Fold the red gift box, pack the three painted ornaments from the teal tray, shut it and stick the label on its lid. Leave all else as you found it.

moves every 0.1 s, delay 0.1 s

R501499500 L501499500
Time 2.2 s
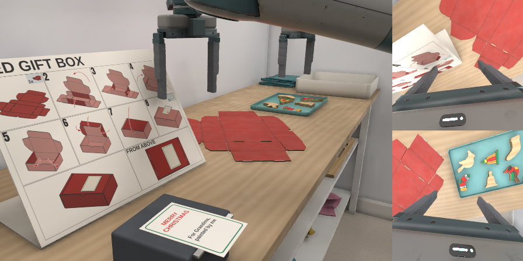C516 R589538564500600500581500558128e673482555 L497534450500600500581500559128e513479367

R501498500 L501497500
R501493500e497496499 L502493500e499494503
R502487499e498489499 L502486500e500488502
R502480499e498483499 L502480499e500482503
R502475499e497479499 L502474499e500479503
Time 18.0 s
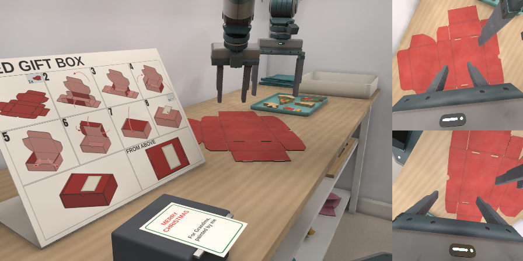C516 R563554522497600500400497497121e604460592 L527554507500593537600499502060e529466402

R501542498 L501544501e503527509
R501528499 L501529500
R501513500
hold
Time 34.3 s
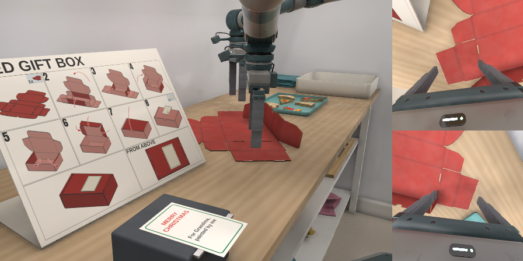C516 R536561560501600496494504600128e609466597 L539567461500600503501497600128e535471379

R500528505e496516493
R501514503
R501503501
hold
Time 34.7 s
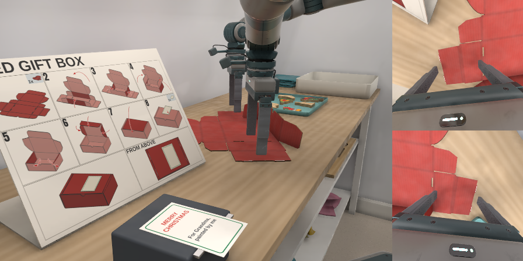C516 R536568562501600496497504600128e609470596 L540568461500600504497496600128e535472379

hold
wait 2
R502499500
hold
hold
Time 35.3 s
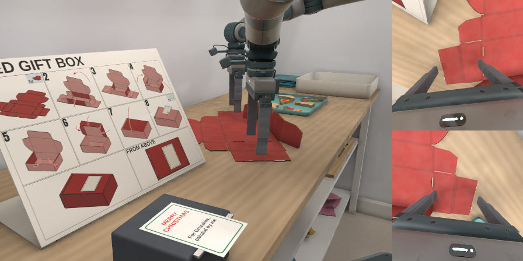C516 R536568561500600496496504600128e609470596 L540568461500600504497496600128e535472379

hold
R501508498 L501508501
R501516497 L500517501
R501519496 L501519502
R501514497 L500514502
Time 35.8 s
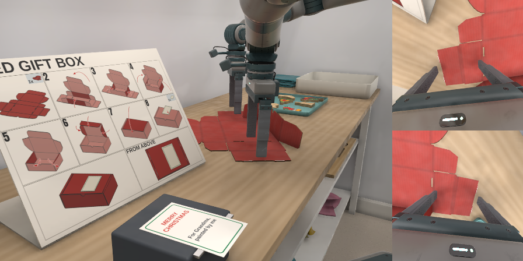C516 R536570561500600496496504600128e609471596 L540570461500600504497496600128e535473379

R501507498 L501507501
R501502498 L501502501
R502501495 L501501505
R502501491 L501501509
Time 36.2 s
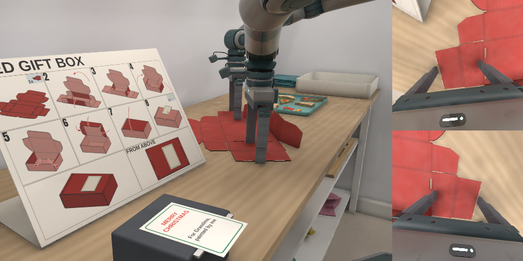C516 R536574560500600497496503600128e608474594 L539574462500600503497497600128e535475381

R502501490 L501501510
hold
R501500494
hold
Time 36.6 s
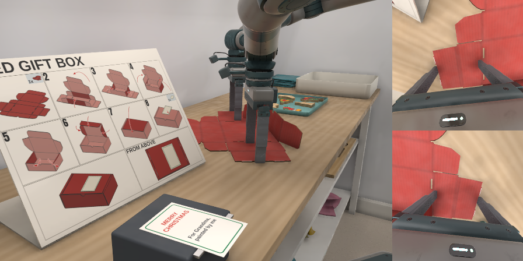C516 R536574559500600498497502600128e607474594 L539574463500600502497498600128e535476383

hold
L500499505
R501499494498500500500 L499498504
L499497504
R501498494 L499496504
R501494494 L500493505e498494501
R501490494 L501489505
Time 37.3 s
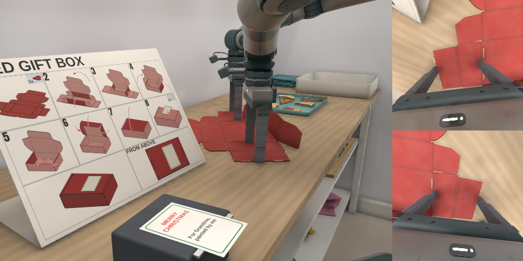C516 R536574559500600498497502600128e608474594 L539574463500600502497498600128e535476382

R501485493 L501484507
R501483491 L501481509
R502480488e498489500 L500479512
R502479484 L500478515
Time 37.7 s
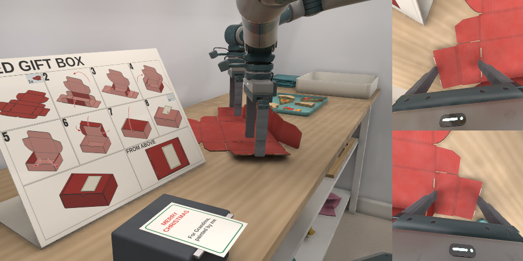C516 R536568558500600498497502600128e608470595 L539568464500600501497499600128e534472383

R502478480 L500478519
R502481479 L500481519
R501491491 L501491508
R501504506 L501503493
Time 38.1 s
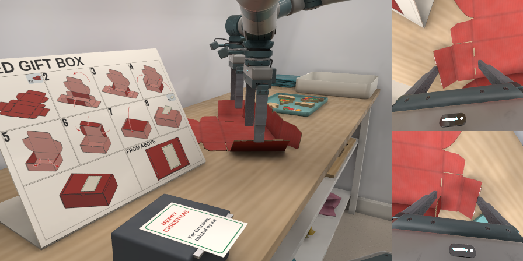C516 R536561554500600499497501600128e606466594 L539562468500600501497499600128e532469386

R500514516 L501513483
R501518517 L502518482
R501521512 L502522487
R502523508 L502524492501500500500e503510496
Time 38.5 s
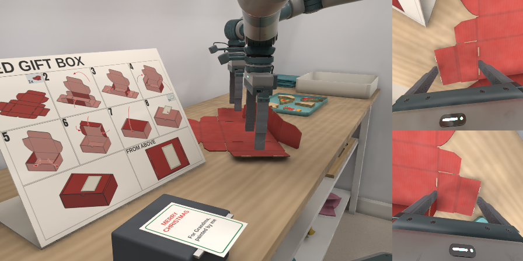C516 R536568559500600496497504600128e608470596 L539568463500600503497497600128e535472380

R501517503 L501518496e502509500
R500509501 Le500503502
hold
hold
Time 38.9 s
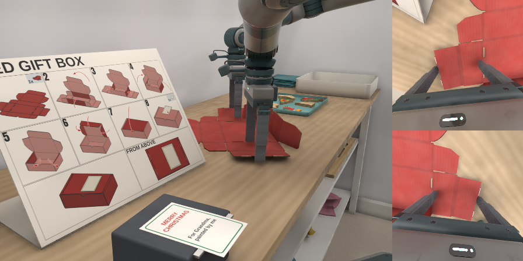C516 R536572560500600496497504600128e608473595 L539572462500600504497496600128e535474380

hold
R501497495 L500497504
R501495490 L498494508
R501488487e493492495 L498487511
R501481487 L499481512
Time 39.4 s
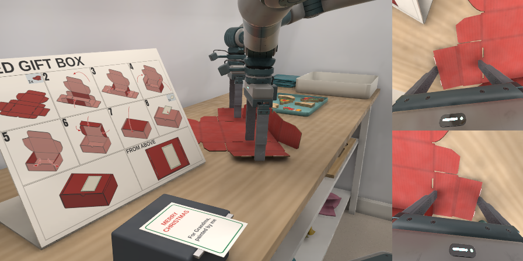C516 R536572558500600496497504600128e608473595 L539572463500600504497496600128e535474381

R501475480499500500500 L500474520
R502475473 L500473528
R502478465 L500477535
R503485460 L499485540
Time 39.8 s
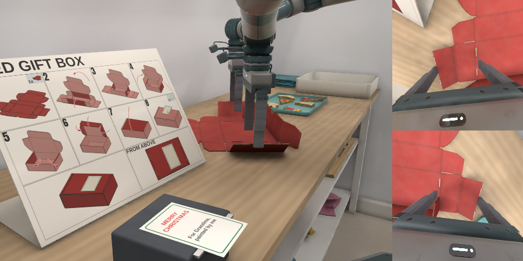C516 R536563553500600498498502600128e605466593 L538563468500600501497499600128e532469388

R502495459 L499495540
R502502463 L500502535
R502503485 L502503513
R502501510e503500504 L502501489e502499488
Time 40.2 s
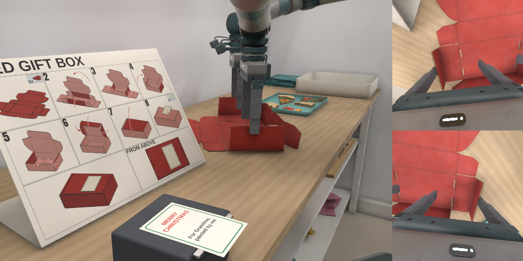C516 R536561540500600497497503600128e602467589 L538561481500600503497497600128e530470398

R501502530 L502502470e505499471
R501505536 L502505464e506498465
R500509539 L502510461
R498509538 L500509462
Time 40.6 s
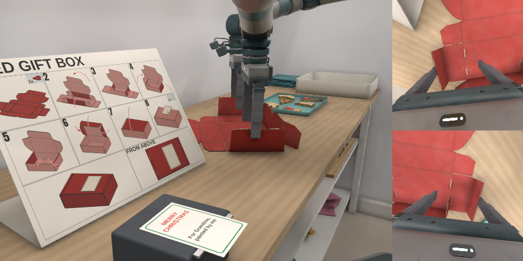C516 R536562548500600496497504600128e605466593 L538562473500600504497496600128e532469390

R486495527 L488495472
R473481514 L474481484
R455480503 L455480494
R445489498501500500478 L445490498500500500478
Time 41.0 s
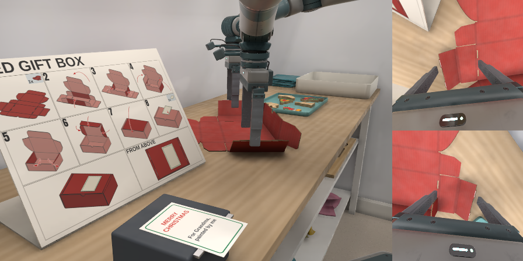C516 R530560558500600496497504600128e603467591 L532561463500600504497496600128e534467379

R450500497e464509449 L449500498499500500500
R463506499502500501460 L463506498499500500460
R480509502 L480509497499500500465
R492511504502500501460 L492510496499500501460
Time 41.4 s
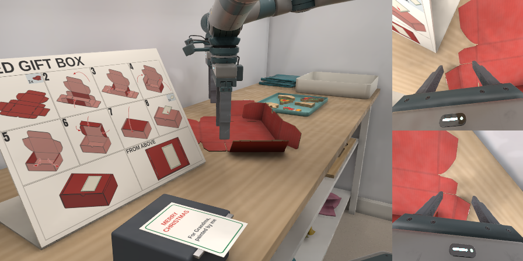C516 R513561557501600496497504600071e593470577 L516561462501600503497497600071e534467381

R498512506502500501465 L498511495498500501464e499505506
R499513506502500501460 L500512495498500501460e499504506
R500514505502500501464 L499513495498500501465
R500513504 L500513496
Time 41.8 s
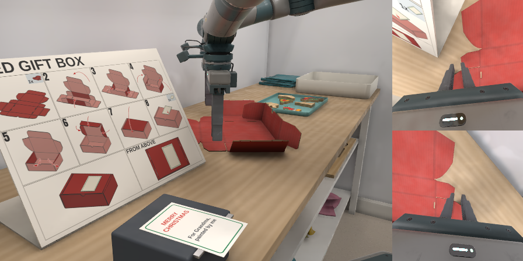C516 R512565559500600499497501600000e592473574 L514565460500600501497499600000e534468382

R500508503 L501509497499500500500
R501503502501500500500
hold
hold
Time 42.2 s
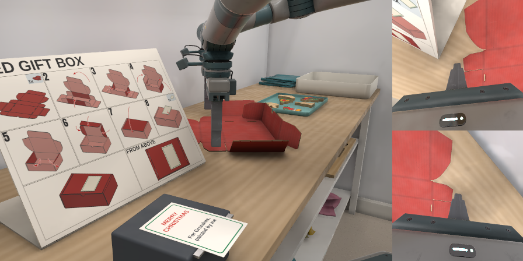C516 R511568560500600500497500600000e592474573 L514569459500600500497500600000e534470382

hold
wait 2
R501508499 L500508502
R501516499 L500516503
R502519498500501500500 L500518503
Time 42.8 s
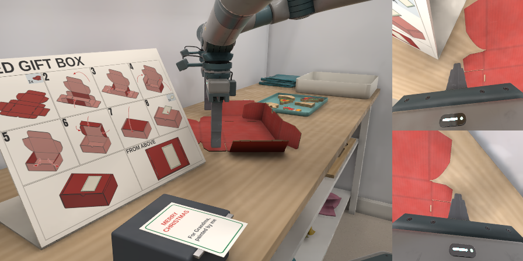C516 R511571560500600500497500600000e592476571 L514571460500600500497500600000e534471383

R502514498 L500514503
R502506498 L501507502
R502502498
R502500497 L502501503
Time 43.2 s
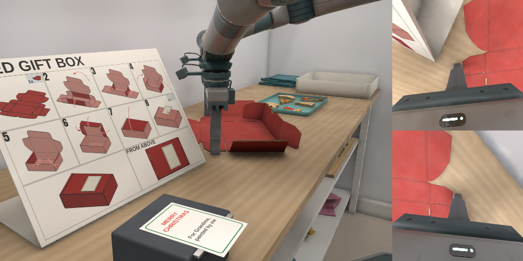C516 R511574559500600500498500600000e591479570 L514574460500600500497500600000e534473384

R502500495 L502501506
R502500492 L502501509
R502500492 L501501510
hold
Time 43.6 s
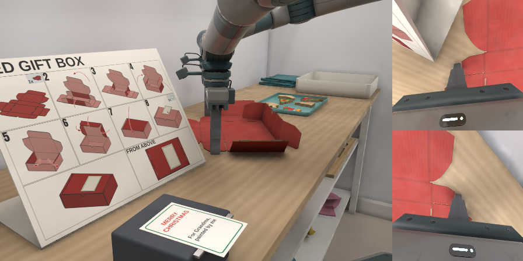C516 R511574557500600501498499600000e591479569 L514574461500600500497500600000e533473386

R501500497 L501501507
hold
hold
R505500502 L506501512
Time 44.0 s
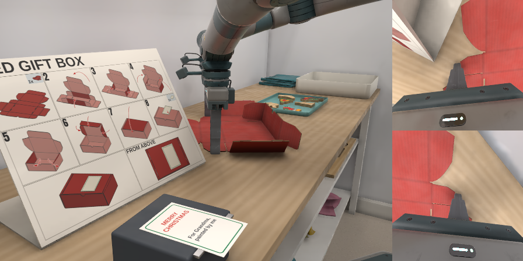C516 R511574557500600501498499600000e591479569 L514574461500600499497501600000e533473387

R509500508 L510501517
R513500513 L514501522502501500500e497502515
R514500515 L515501524
R514500515e509497515 L516501524
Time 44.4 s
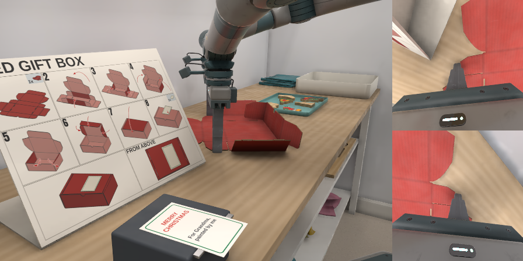C516 R514574561500600501498499600000e593478573 L516574464500600498497502600000e533474389

R513500512 L515501522
R510500508 L512500518
L508499513
L505498509
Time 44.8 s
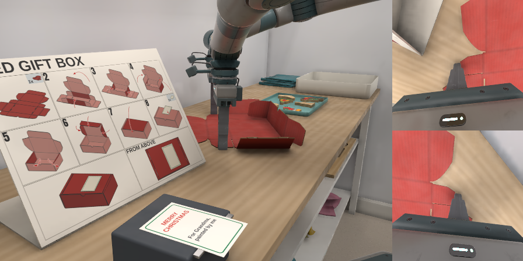C516 R517574566500600501498499600000e596477579 L519574470500600498497502600000e532474393

R502498498 L503497507
R502495497 L502493506
R502490495 L501489506
R501485493 L501483507
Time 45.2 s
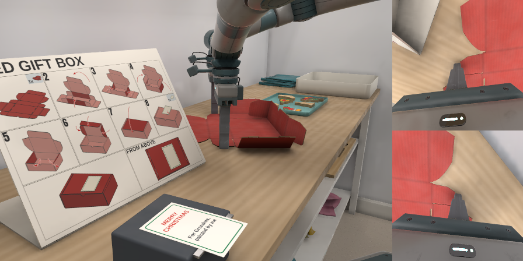C516 R518573567500600501498499600000e597476580 L520573470500600498498502600000e532473393

R501481491 L501480508
R501479488 L501478511
R501477485 L501478514
R502477480 L501478518
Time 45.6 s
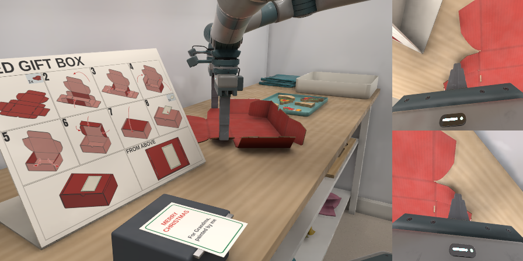C516 R518568565500600502498498600000e597473581 L520567472500600499497501600000e531471393

R502480480 L501481519e497491513
R501491492 L501492506e499496503
R501504508 L502503491e501499492
R500514518 L502514481e503506485
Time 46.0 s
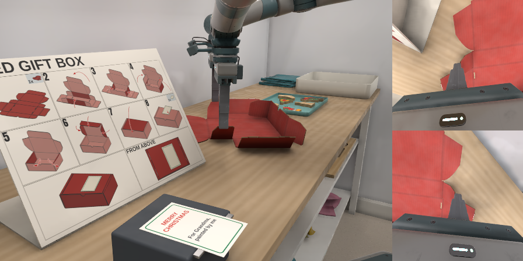C516 R518562562500600501498499600000e597469582 L520563475500600499497501600000e530468395

R501519519 L502518480
R501521514 L502522485
R502524509e498515491 L502524491
R501518504 L501518496
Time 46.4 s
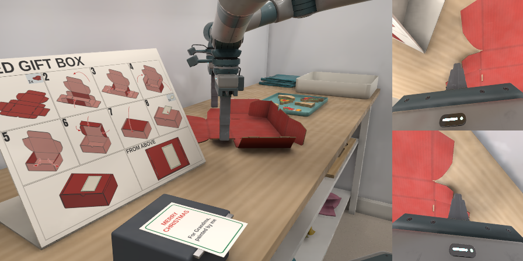C516 R518569567501600500498500600000e597473582 L520569469500600500498500600000e532470391

hold
L501502499
R502499500
hold
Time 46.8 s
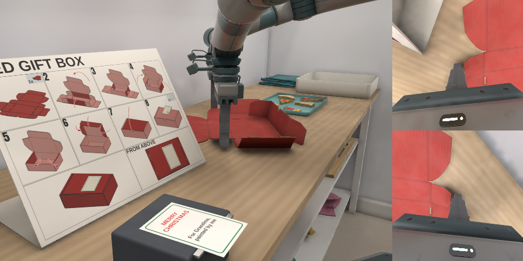C516 R517573568500600500498500600000e597475580 L520573469500600500498500600000e532473390

hold
hold
R502499494 L501498506
R502498488 L502496511
R502491486 L502490514
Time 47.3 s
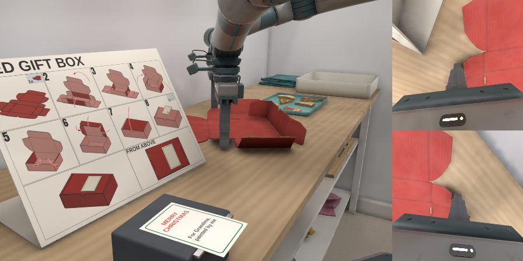C516 R518572566500600500498500600000e597475580 L520572470500600500498500600000e532473392

R502484487 L501483513
R502478483 L501477518
R502476477 L501475524
R502478470 L501478531
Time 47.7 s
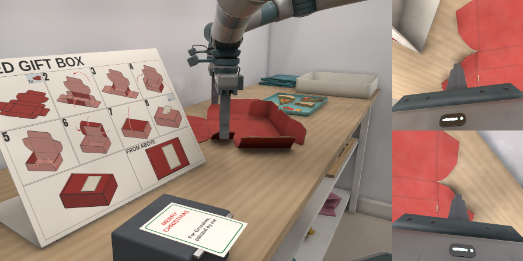C516 R518566561500600501498499600000e596471581 L520565475500600500497500600000e531470396

R502482465 L500483536
R502490462e491494488 L500492538e497498536
R502496461498500500500e490498485 L500497539502500500500
R503506462494500500500 L500507537506500501500
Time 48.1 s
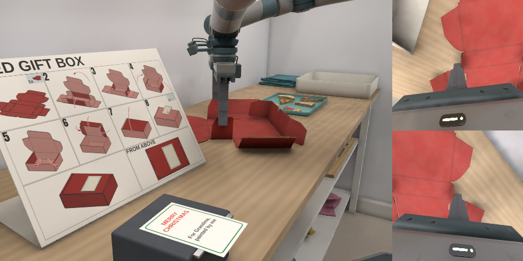C516 R518562550500600500498500600000e595469579 L520562486500600500498500600000e530469404

R503516464490500500500 L500516534510500501500
R502526471487500500500 L500525527513500501500
R502531479487500500500 L501530520513500501500
R501523488491500500500 L500522512509500501500
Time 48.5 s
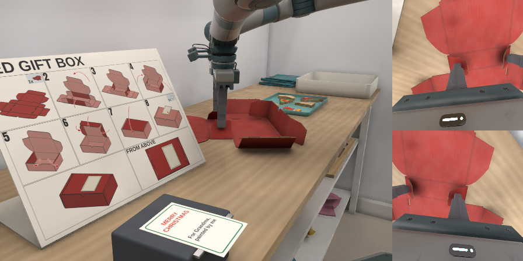C516 R518568538501599489498511599000e594473576 L520568498500599511498489599000e530473410

R501509495 L500509504
R501489504503500501500 L501489496497500500500
R502474511509500501500 L502475489491500500500
R501467520513500501500e494470501 L502467481487500500500e494472510
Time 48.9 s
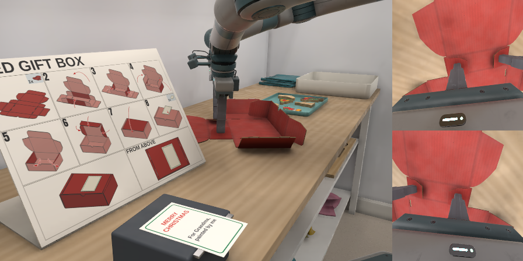C516 R518569538500599487498513599000e594476577 L519569498499599513497487599000e530476409

R501467527513500500500 L502468474487500500500
R500475534509500500500 L502475466491500499500
R501481539505500500527 L502482462495500499510
R507480541 L502480470498500497506
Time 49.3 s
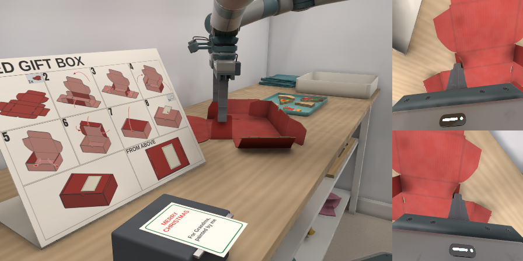C516 R518559549500600499498501600002e595467580 L520560487500600501498499600010e529467405

R516474540501500500540 L502476484499500494500
R530477534500500500528e525482535 L502480498500500486510
R542484527500500501540 L502489507500500480518
R551492520 L502496512500500475500
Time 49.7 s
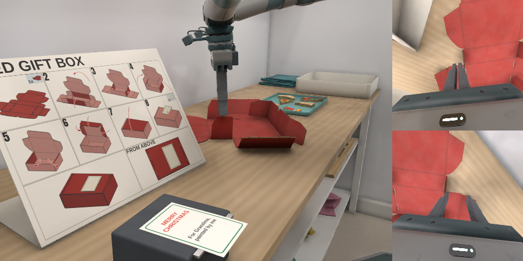C516 R527552561499600500498500600082e604461592 L520553484514599500497500600020e529466403

R555498516500500501526 L503499513501500475500
R556499514500500502500 L503499509501500482500
R553500512
R538499507
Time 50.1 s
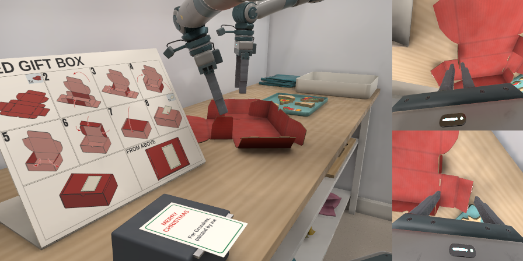C516 R545552567496600501498499600108e619459607 L520553488537593501497500600020e530471411

R520499503
hold
L499500499
hold
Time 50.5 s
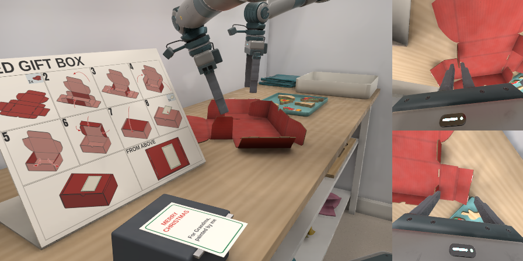C516 R550552568497600500498500600108e623458609 L520553488537593501498500600020e530471411

hold
hold
hold
L501498498
hold
